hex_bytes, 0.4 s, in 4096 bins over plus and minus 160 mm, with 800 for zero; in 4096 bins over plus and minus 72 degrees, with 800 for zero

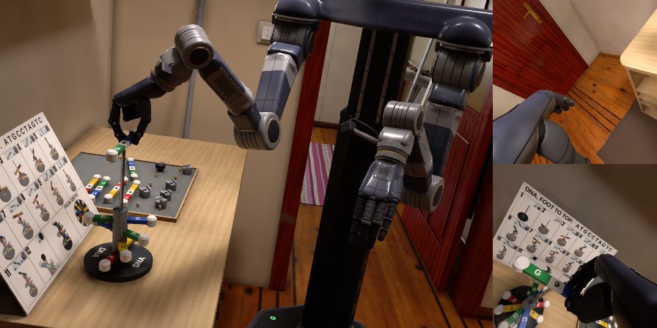R -201 377 1073, -2 100 -2, -99 -2 15, 10, tips 15 34 124, 23 60 126, 6 60 125, -10 43 56, -22 42 51. L 292 466 952, 0 100 0, 41 0 91, 96, tips 15 12 123, 21 -106 124, 4 -106 125, -13 -107 122, -28 -104 102. Base. Camera 1417, 4 35 93, 99 -12 0

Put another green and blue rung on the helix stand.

7FF7F385C800800800FFF800800800800800800800800800800800800800800800800800800800800800000800800800800800800800800800800800800800800800800800800
